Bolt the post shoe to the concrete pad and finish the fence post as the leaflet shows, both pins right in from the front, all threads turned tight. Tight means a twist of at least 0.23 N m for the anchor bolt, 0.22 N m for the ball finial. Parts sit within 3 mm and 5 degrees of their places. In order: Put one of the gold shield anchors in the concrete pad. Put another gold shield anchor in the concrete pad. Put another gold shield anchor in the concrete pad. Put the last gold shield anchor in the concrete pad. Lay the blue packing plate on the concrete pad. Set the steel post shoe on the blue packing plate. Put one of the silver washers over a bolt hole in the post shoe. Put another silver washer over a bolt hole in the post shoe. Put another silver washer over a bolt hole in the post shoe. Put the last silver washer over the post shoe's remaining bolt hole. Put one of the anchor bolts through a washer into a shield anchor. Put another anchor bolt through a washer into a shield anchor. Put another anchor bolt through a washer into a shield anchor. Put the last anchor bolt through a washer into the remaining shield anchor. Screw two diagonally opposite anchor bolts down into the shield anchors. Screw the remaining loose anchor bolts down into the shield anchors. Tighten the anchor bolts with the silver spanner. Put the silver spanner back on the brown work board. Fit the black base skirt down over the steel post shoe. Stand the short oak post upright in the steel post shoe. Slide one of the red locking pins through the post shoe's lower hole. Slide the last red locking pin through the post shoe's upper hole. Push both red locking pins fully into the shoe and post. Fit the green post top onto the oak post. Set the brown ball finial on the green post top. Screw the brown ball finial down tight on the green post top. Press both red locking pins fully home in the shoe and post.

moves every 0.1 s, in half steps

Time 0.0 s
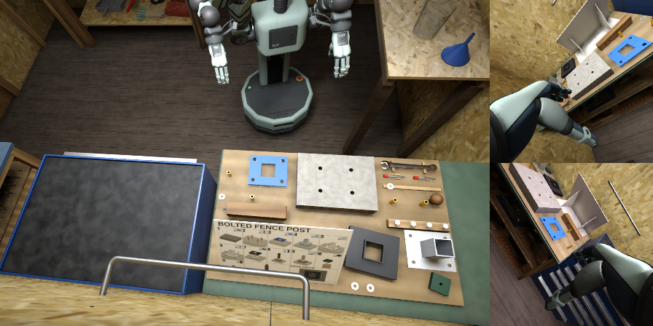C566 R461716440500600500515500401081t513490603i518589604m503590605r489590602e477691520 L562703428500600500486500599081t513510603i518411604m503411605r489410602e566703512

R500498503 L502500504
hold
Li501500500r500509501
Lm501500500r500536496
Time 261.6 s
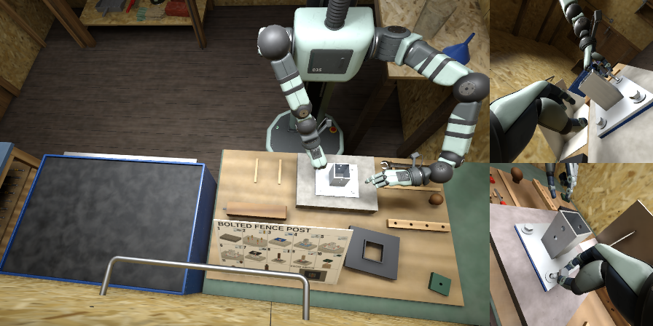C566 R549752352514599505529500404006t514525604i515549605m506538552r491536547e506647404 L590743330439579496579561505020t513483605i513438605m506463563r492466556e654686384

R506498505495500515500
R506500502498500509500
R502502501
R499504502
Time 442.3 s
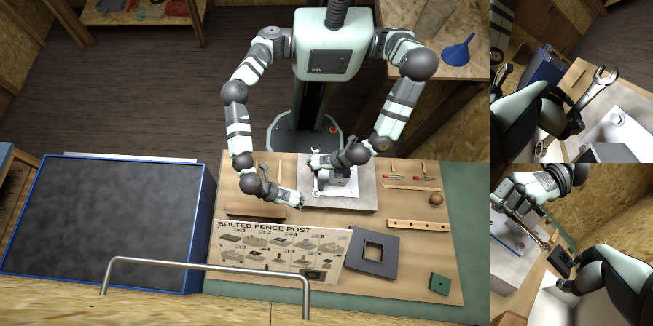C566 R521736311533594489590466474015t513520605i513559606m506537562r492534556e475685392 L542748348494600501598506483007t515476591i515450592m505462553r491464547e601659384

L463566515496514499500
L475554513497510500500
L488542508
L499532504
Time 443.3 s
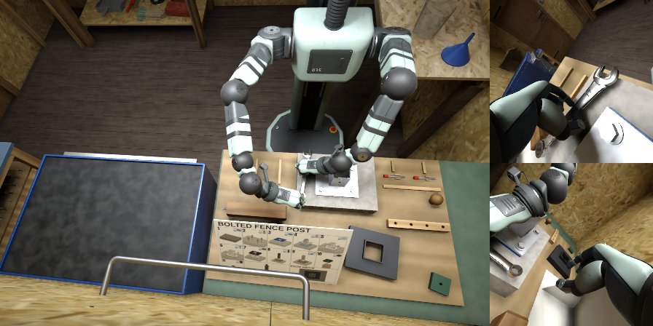C566 R521735312533594489590466474015t513520605i513559606m506537562r492534556e475685392 L535764350495600499597505475007t515476591i515450592m505462553r491464547e594670380

Lt499495497i502507496
hold
hold
hold
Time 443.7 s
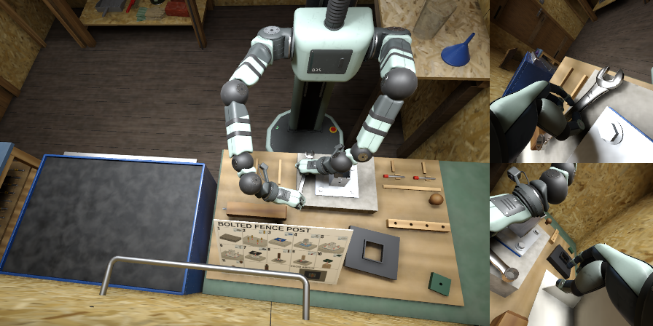C566 R521735312533594489590466474015t513520605i513559606m506537562r492534556e475685392 L535764350495600500597505475007t514475591i516450592m505462553r491464547e594670380

L502504501501500496500
L499510502501500493500
L500512503
L502508501500500497500t500496498i500505497
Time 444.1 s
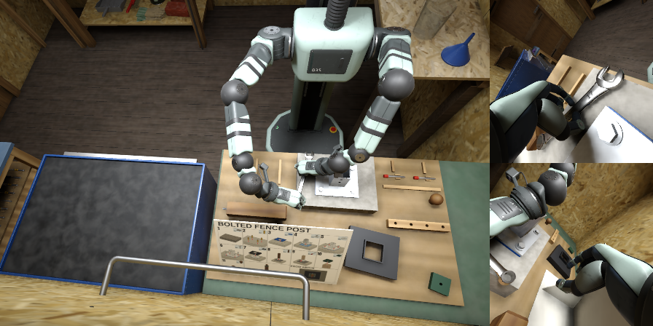C566 R521735312533594489590466474015t513520605i513559606m506537562r492534556e475685392 L535766350498600500597502475007t514475591i516450592m505462553r491464547e592671380

L502502501t500499499i500502499
L503502503t500501500i500499500
hold
Lt500502500i500499500
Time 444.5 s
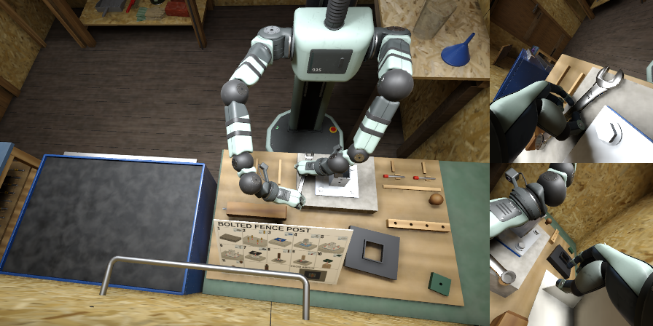C566 R521735312533594489590466474015t513520605i513559606m506537562r492534556e475685392 L535766350499600500597501475007t514476590i516449592m505462553r491464547e592671380

Li500499500
Lt500504500i500496500
Lt500506501i499491500m500501503r500501502
Lt499508501i498491500m500500505r500501504
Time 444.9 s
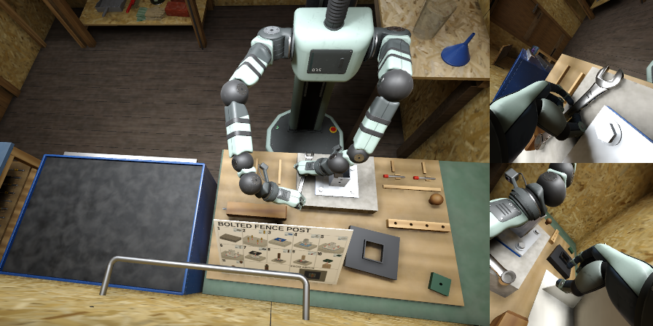C566 R521735312533594489590466474015t513520605i513559606m506537562r492534556e475685392 L535767350499600500597501475012t514479590i516444592m505463553r491464548e592671380

Lt500508501m500500505r500501504
Lt500508500m500500505r500501505
Lm500500504r500501504
Lt500508500m500501504
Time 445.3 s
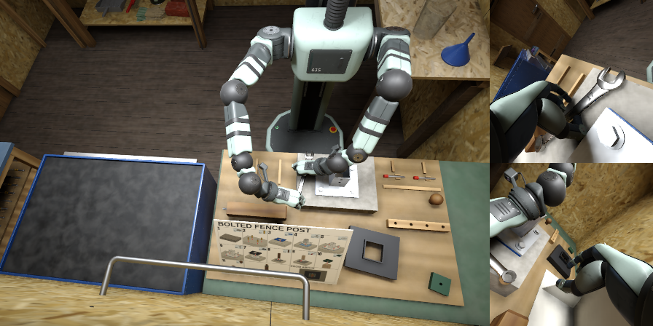C566 R520735312533594489590465474015t513520605i513559606m506537562r492534556e475685392 L534767351499600500597501475018t513482590i514438592m505463559r492466553e591671380

Lr500500502
Lt501508500
Lt502508500
hold
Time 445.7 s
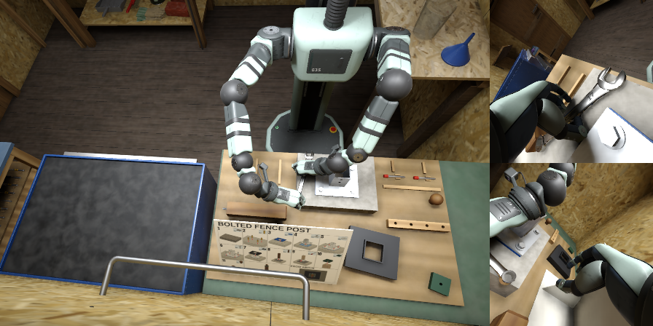C566 R521735312533594489590466474015t513520605i513559606m506537562r492534556e475685392 L534766351499600500597501474020t513484590i514438592m505464562r492466555e591671380

hold
Rt500497501i500504501 Lt502504500
Rt499488501i499514501 Lt502502500
Rt500478500i500524499 Lt502502499
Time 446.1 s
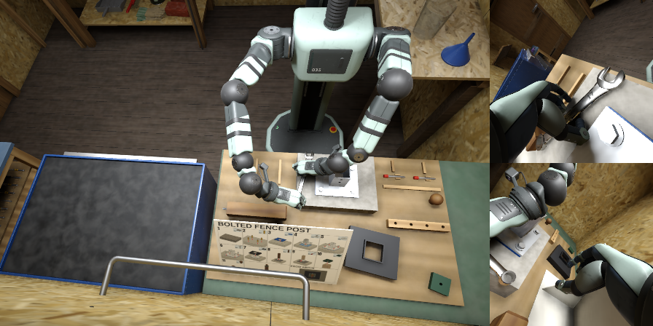C566 R521735312533594489590466474022t513516605i512564607m506537562r492534556e475685391 L535766350499600500597501475024t515488591i514438592m505464562r492466555e591671380

Rt500475498i500524497 Lt502501499
Rt501481497i501516497 Lt503500499
Rt500490498 Lt503499499
Lt503499499
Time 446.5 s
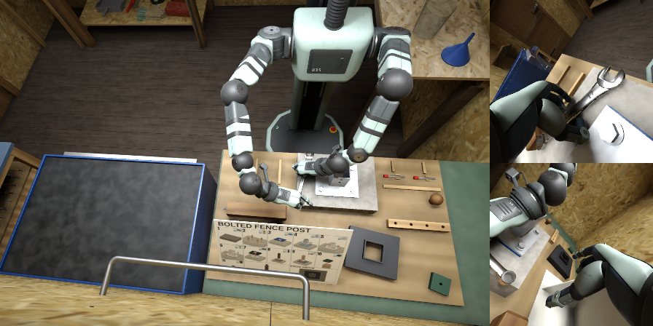C566 R521735312533594489590466474059t513491603i513588604m506537562r492534556e475685392 L535766350499600500597501475024t515487590i514438592m505464562r492466555e591671380

Lt503499499
hold
Lt502499499
hold
hold
hold
Lt502500500
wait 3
Lt501500501
hold
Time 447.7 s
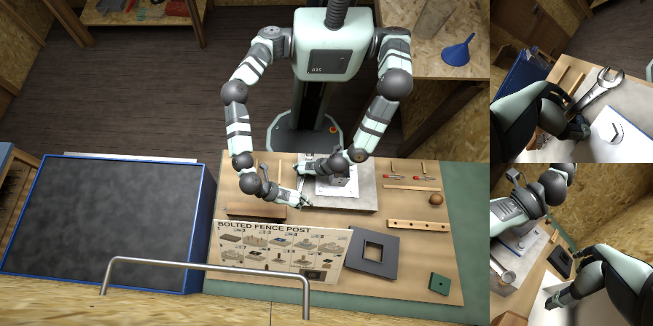C566 R521735312533594489590466474061t512490603i513589604m506537562r492534556e475685392 L535766350499600500597501475021t518485590i514438592m505464562r492466555e592671380

hold
hold
Lt499500500
hold
Lt498500500
hold
Lt498500501
hold
Lt497499501
Lt497499500
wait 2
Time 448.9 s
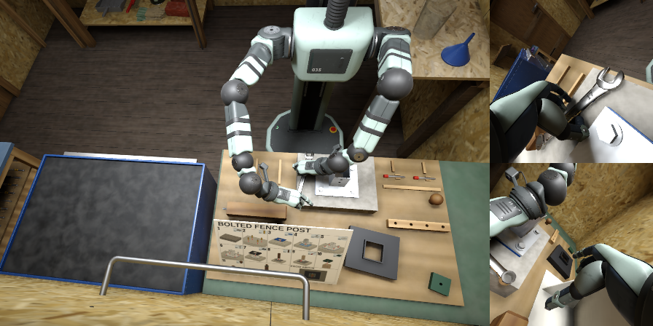C566 R521735312533594489590466474061t512490603i513589604m506537562r492534556e475685392 L535766350499600500597500475021t515485591i514438592m505464562r492466555e591671380

Lt498500500
hold
Lt498500499
Lt498500499
L503504500
Lt498500500
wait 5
L503484500
L504464493502498504500t499500501
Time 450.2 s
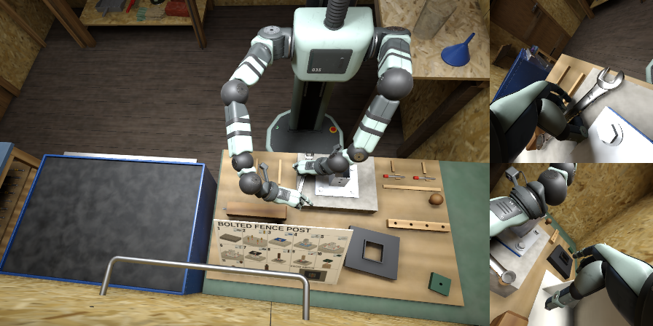C566 R521736312533594489590466474061t512490603i513589604m506537562r492534556e475685391 L535765350500600500597500475021t513484590i514438592m505464562r492466555e592670380

L502456470502496510500
L502458446501494514500t501499501
L507462424500492518500t501498500
L514464414502490523500
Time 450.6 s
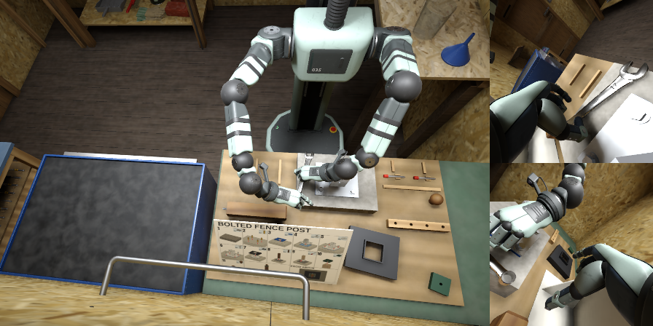C566 R521735312533594489590466474061t512490603i513589604m506537562r492534556e475685392 L535756339490599501597510479020t513484591i514438592m505464562r492466555e598673377

L533468413502488528500
L558476421502486531500
L582488439502486531500
L595496455501486533500
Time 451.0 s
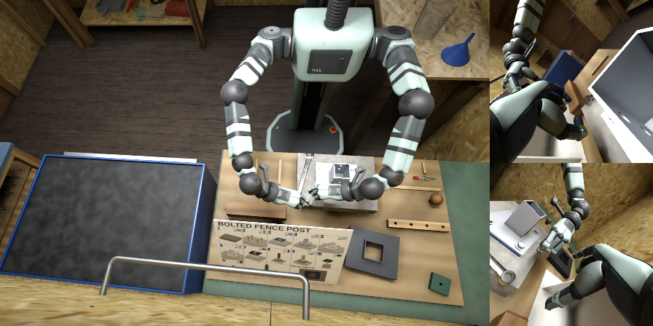C566 R521736311533594489590466474061t512490603i513589604m506537562r492534556e475685392 L545751321468595501594531489019t514483591i514438592m505464562r492466555e613688372

L599498462501486533500
R502500507t500506501i500493501 L598500463502486531500
R509508521502500504500t500509500i499490498 L591502465502486528500
R514516539502502510500t500511495i500488493 L580502471502488525500
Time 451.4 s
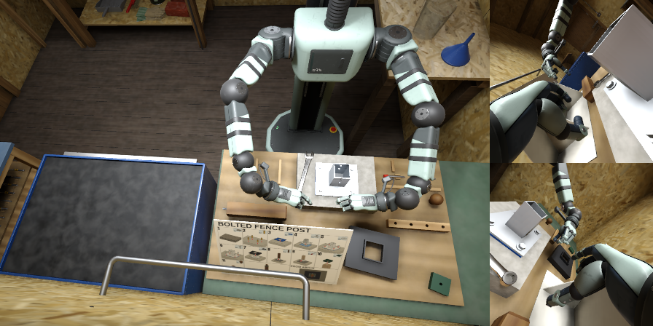C566 R521736312532594489590466474055t513493604i513584605m506537562r492534556e474683392 L564751312449586499586551499019t514483591i514438592m505464562r492466555e628705373

R518526558504502514500t500511489i500490489 L564500481501490520500
R524532573504502517500t500511488i500491490 L543500490501494511500
R529536580506502518500t500510491i500491494 L517496499500498506500
R529538583506504518500t501510496i501491498 L502498504
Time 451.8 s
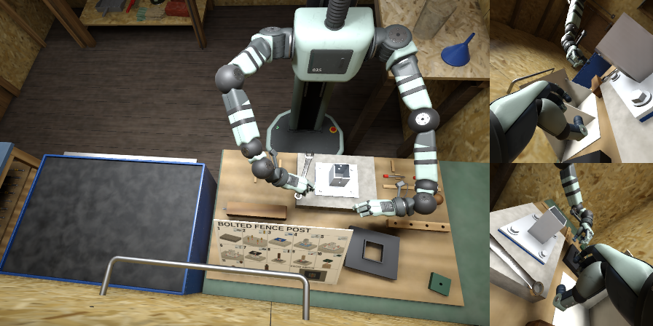C566 R528743327520598493593479471030t513510592i513568592m506537562r492534556e472672397 L576751307439579496579561504019t514483591i514438592m505464562r492466555e630715375

R529540583504504520500t500503498i500497499
R529538580506502521500t500503500i500497500
R527534573506502518500t500500499i500498500r500500499e517480502 L499496504
R521530561504502514500t500502500i501495499m500500499r500500498
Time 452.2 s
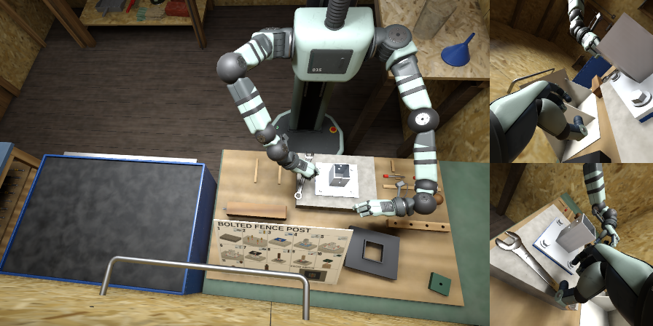C566 R534752344506600496595494468022t513515591i514562592m506537562r492534556e475664400 L576751307439579496579561505019t514483591i514438592m505464562r492466555e630715375

R514528539503500508500t500501500i500499500m500499500r500499500
R506528518502500504500t500499500r500500501
Rt501501500m500500501r500500501
R500504503i500501500
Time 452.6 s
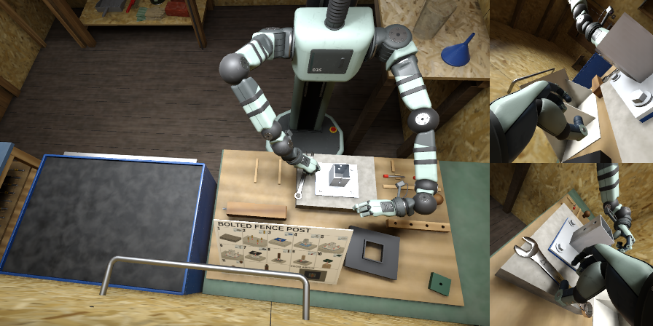C566 R536758349501600498595498468021t513515590i514561592m506536562r492534556e477664399 L576751307439579496579561505019t514483591i514438592m505464562r492466555e630715375

Rt500502500
hold
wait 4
L499498507
R499500502 L498496509
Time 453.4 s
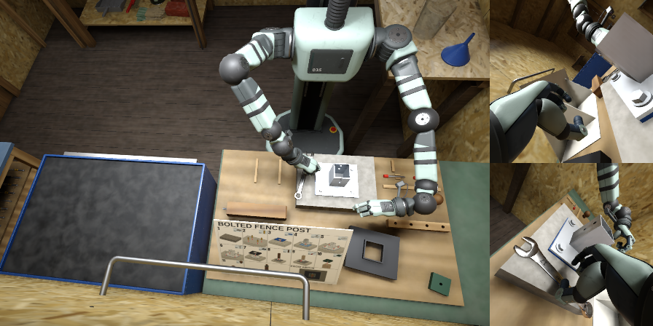C566 R536758349502600498595498468020t514517590i514562592m505537563r492534556e477664399 L576751307439579496579561505019t514483591i514438592m505464562r492466555e630715375

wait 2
R499498502
hold
R499506502
R500520503500498500500
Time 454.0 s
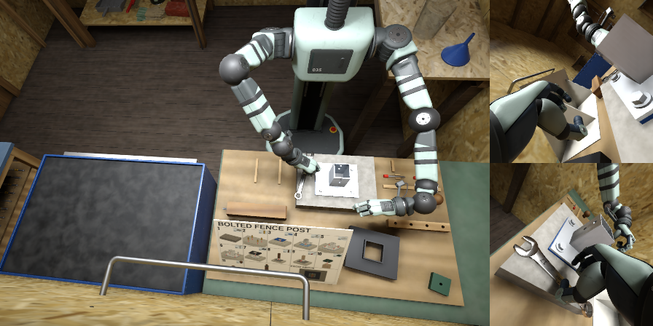C566 R536758349502600498595498468020t514517590i514562592m505537563r492534556e477665398 L576751307439579496579561505019t514483591i514438592m505464562r492466555e631715375

R499528504501498498500
R497526503
R499522502
R499516502
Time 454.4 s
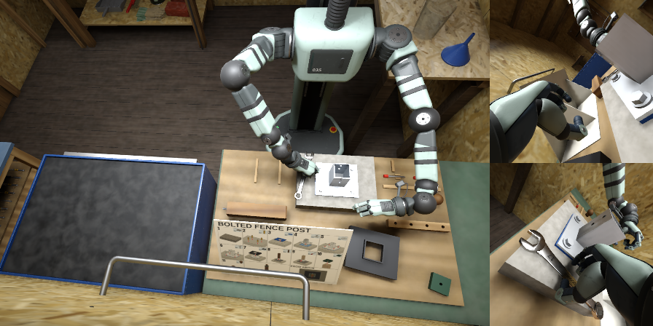C566 R536764349502600499595497469020t514517590i514562592m505537563r492534556e477669396 L576751307439579496579561505019t514483591i514438592m505464562r492466555e631715375

R500514503
R500512503
R499508502
R500506503
